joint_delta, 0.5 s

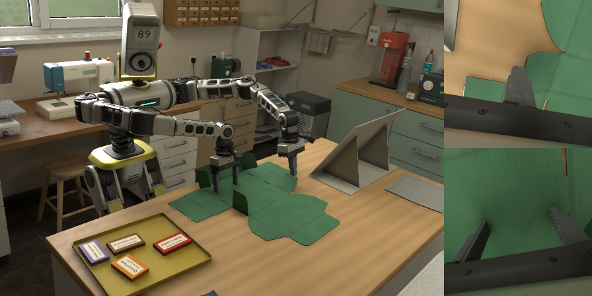R joints 97 -3 -103 68 -88 77 70, 500 74 16, 18 0 -98, 2 -100 0, 90. L joints 106 35 -119 59 -75 67 22, 625 312 53, 26 2 -96, 2 -100 -2, 0. Torso joints 380. Base. Camera 1402 -932 756, -63 67 -40, 70 71 8

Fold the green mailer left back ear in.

R488497493494496490496501 L512468513497552507515500 T499 B500500500
